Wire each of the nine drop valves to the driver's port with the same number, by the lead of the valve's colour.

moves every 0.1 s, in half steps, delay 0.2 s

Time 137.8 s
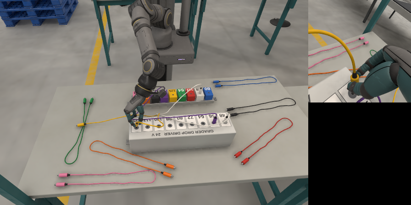C546 R481652367513595472409500460003t513528604i513550605m506538553e485587467

hold
hold
hold
hold
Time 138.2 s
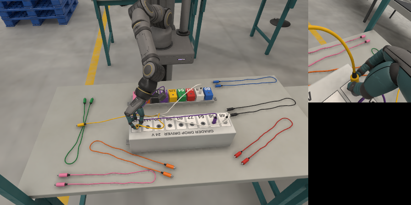C546 R481655367513595472409500459003t513528604i513550605m506538553e485588467

R498502502t500511496i502487495
R498504504t501513496i503486495
R495502510t501514495i503485494e489496507
R493500516e487490511
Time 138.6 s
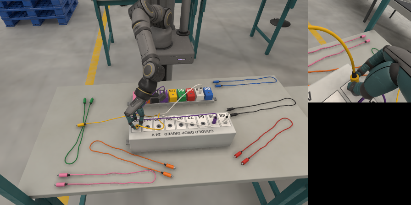C546 R481655367513595472409500459003t513528604i513549605m506538553e484588467

R491498519e485486515
R490500521
R490502521
R493504518500500500500
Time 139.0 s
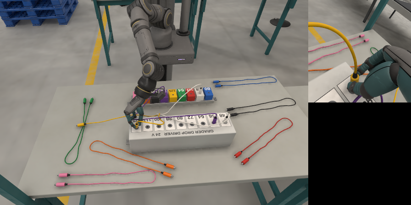C546 R480654369513595472409500459003t513529604i515549605m506538553e483586468

R495504510
hold
R500504496
R502502494
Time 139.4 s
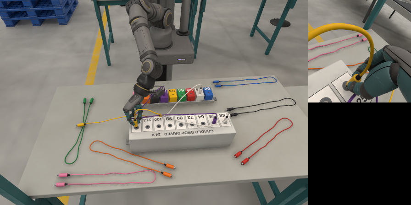C546 R480654371513595471409500459003t513528604i515549605m506538553e482584470

R505504492
R505504492
R502506496
R500508500
